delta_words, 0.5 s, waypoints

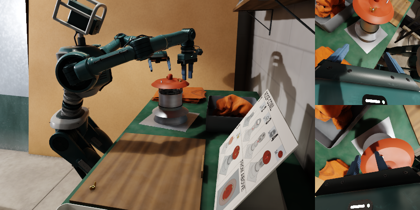R 147 258 1172, 0 100 -1, -67 -1 -74, 42. L 12 255 1412, 14 69 -71, -98 -1 -20, 104. Base. Camera 1311, -1 33 94, 100 3 0

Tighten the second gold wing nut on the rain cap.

R left 21 near 19 tipaway 0 open 1 L right 0 B500500500
